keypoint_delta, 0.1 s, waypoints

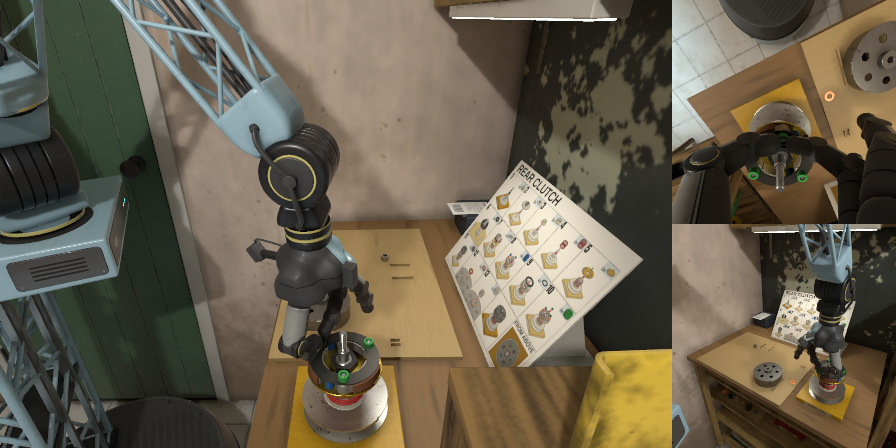R -39 430 457, 3 100 3, 48 -4 88, 6, tips 0 -17 158, 30 102 173, 0 13 160, -30 102 173. Camera 570, -2 46 89, 100 4 0

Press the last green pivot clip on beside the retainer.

R500509500503499505497499494t500515490i500494504m500477485r500494503
